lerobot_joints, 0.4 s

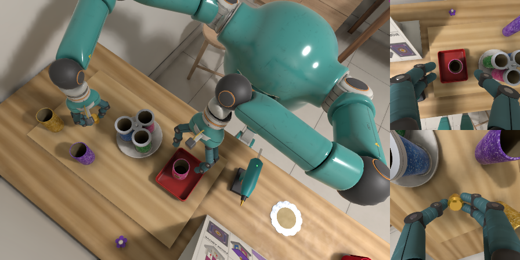R joints -48 137 75 79 -69 81 -130, 556 -358 77, 1 1 -100, 91 -42 1, 21, tips 0 -20 145, 12 18 146, -12 18 146. L joints 140 45 -76 104 -89 90 -7, 498 -28 204, 41 -5 -91, -13 -99 0, 72, tips 0 46 145, 12 -44 146, -12 -44 146. Torso joints 350. Base. Camera 671 33 812, -36 -14 -92, -60 79 12
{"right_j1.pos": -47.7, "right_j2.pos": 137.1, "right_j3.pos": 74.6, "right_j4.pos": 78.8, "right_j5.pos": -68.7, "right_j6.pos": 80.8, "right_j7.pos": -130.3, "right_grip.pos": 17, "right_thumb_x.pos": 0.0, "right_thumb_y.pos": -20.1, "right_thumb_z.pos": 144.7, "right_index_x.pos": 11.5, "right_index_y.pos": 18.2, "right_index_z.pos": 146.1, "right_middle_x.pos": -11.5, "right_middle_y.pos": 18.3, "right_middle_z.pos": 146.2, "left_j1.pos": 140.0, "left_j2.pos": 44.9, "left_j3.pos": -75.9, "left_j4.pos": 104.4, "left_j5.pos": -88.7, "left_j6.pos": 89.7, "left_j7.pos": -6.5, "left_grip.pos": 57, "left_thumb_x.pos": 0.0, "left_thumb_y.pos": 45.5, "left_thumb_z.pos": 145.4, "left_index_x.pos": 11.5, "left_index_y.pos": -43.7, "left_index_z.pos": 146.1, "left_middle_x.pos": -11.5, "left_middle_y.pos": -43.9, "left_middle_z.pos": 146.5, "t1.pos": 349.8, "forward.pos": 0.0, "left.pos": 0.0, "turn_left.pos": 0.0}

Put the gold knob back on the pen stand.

{"right_j1.pos": -39.8, "right_j2.pos": 137.8, "right_j3.pos": 79.8, "right_j4.pos": 75.5, "right_j5.pos": -67.6, "right_j6.pos": 93.9, "right_j7.pos": -144.8, "right_grip.pos": 5, "right_thumb_x.pos": 0.0, "right_thumb_y.pos": -11.8, "right_thumb_z.pos": 142.0, "right_index_x.pos": 11.5, "right_index_y.pos": 11.8, "right_index_z.pos": 144.2, "right_middle_x.pos": -11.5, "right_middle_y.pos": 11.6, "right_middle_z.pos": 144.3, "left_j1.pos": 139.9, "left_j2.pos": 44.9, "left_j3.pos": -75.9, "left_j4.pos": 104.4, "left_j5.pos": -88.8, "left_j6.pos": 89.6, "left_j7.pos": -6.5, "left_grip.pos": 58, "left_thumb_x.pos": 0.0, "left_thumb_y.pos": 45.8, "left_thumb_z.pos": 145.4, "left_index_x.pos": 11.5, "left_index_y.pos": -44.0, "left_index_z.pos": 146.1, "left_middle_x.pos": -11.5, "left_middle_y.pos": -44.2, "left_middle_z.pos": 146.5, "t1.pos": 350.5, "forward.pos": 0.0, "left.pos": 0.0, "turn_left.pos": 0.0}
